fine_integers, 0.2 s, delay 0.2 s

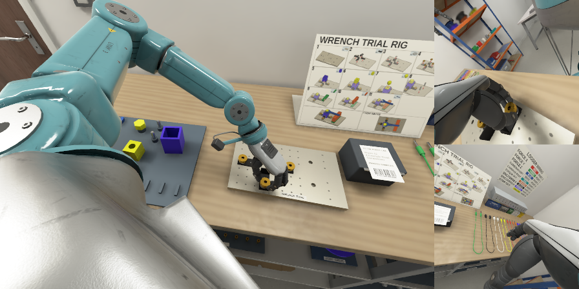R 537 -279 345, 1 1 -100, 100 0 1, 96, tips 15 -12 123, 21 106 124, 4 106 125. L 381 182 42, 1 -4 -100, -22 97 -4, 19, tips 16 -30 124, 23 -64 125, 7 -64 125. Base. Head 50 50. Camera 105 59 518, 42 49 -76, 76 -65 0
53715,-27917,34477,-22242,-22180,-130,9600,1504,-1203,12307,2118,10565,12424,408,10634,12532,38119,18193,4162,-3457,31196,-707,1919,1597,-2958,12373,2328,-6391,12497,660,-6363,12466,0,0,0,8682,8667

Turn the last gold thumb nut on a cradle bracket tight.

53732,-27916,34447,-22237,-22178,-126,9600,1500,-1198,12309,2123,10560,12426,403,10630,12534,38051,18061,4127,7789,30627,-763,424,1771,-5285,11558,2180,-5359,12130,616,-5283,12036,2,-18,0,8661,8662
